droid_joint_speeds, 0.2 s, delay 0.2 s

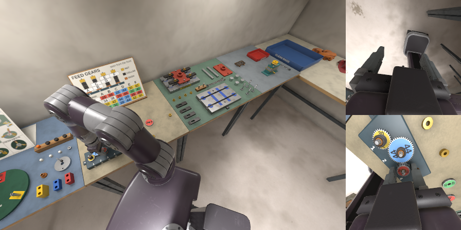R joints 6 33 38 88 0 20 -31, 434 -229 68, 0 0 -100, 41 -91 0, 40. L joints 18 17 5 126 0 32 -18, 357 284 236, 0 0 -100, 0 -100 0, 94. Torso joints 820. Base. Head -72 54. Camera -35 -69 826, 18 -55 -81, -95 -30 0

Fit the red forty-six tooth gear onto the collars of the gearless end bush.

[0.09, -0.24, -0.03, 0.17, 0.00, 0.11, -0.09, 0.57, 0.00, 0.00, 0.00, 0.01, 0.00, 0.00, 0.00, 0.00, 0.000, 0.000, 0.000, 0.00, 0.00, 0.00]
